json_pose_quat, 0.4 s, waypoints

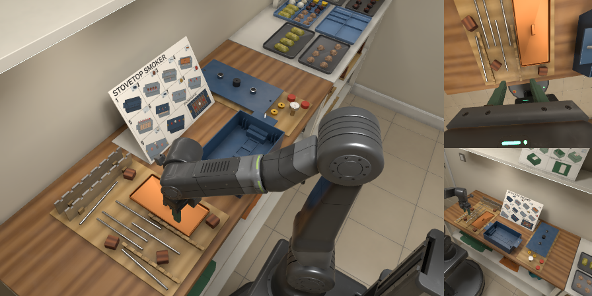R 409 64 181, 0 0 -100, -8 -100 0, 50. Base. Camera 95 477 1036, 31 -58 -75, -84 -54 7
{"arm": {"position": [0.409, 0.064, 0.181], "rotation": [0.002, -0.999, 0.041, 0.001], "gripper": 0.050}, "base": [0.000, 0.000, 0.000]}

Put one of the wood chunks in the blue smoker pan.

{"arm": {"position": [0.372, -0.034, 0.065], "rotation": [0.000, -0.998, 0.069, -0.002]}}
